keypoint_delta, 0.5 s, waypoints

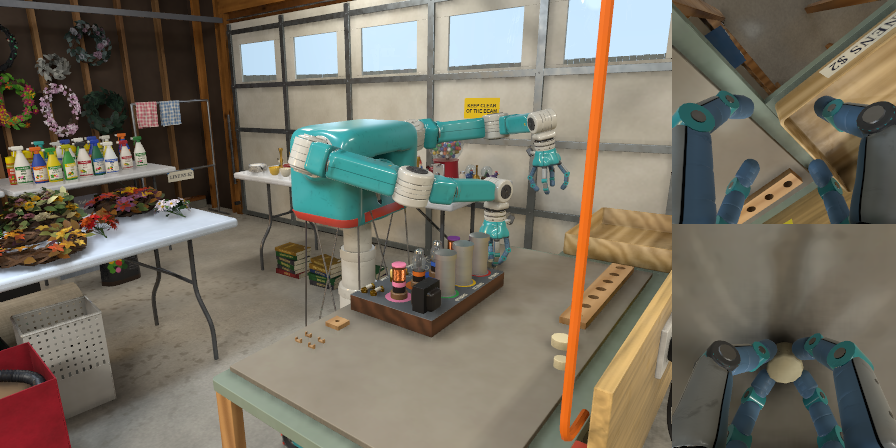R 447 516 1387, 0 100 0, -7 0 -100, 23, tips 0 -17 124, 18 0 124, 0 20 124, -19 0 124. L 675 338 1564, 20 98 2, 55 -13 83, 63, tips 0 38 123, 38 0 123, 0 -38 123, -39 0 123. Base. Camera 546, -1 27 96, 100 4 0

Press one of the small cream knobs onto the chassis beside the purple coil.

R499482499498499482501499518t500536470i457500456m500453453r545500455 L500500500503500503498501496t500500500i499500500m500499500r500500500 B500500500
